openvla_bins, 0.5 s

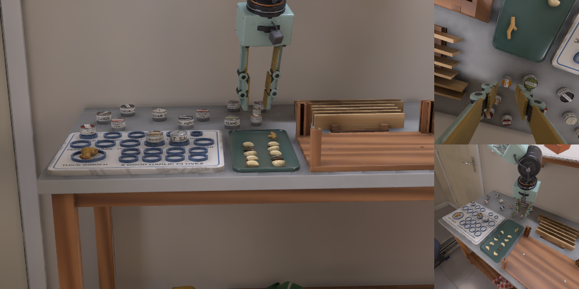R 97 -114 1749, -6 83 56, -98 6 -19, 44. Camera 472, -1 -96 -29

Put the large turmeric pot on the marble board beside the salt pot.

128 133 130 127 129 129 64
